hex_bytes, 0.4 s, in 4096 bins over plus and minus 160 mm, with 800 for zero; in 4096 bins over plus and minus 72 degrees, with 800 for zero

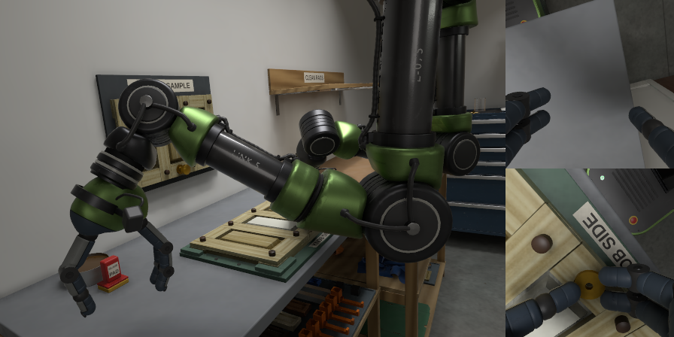R 103 298 760, 0 100 0, 36 0 -93, 15, tips 0 -16 129, 12 16 131, -12 16 131. L -191 228 413, 0 100 0, -81 0 -58, 74, tips 0 46 146, 12 -45 147, -12 -45 146. Base. Camera 320, -2 19 98, 100 9 0

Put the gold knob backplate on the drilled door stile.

7FD803804800800800DCC80078F82A800868827800852821800800800800800800691800800800800800800800800800800800800
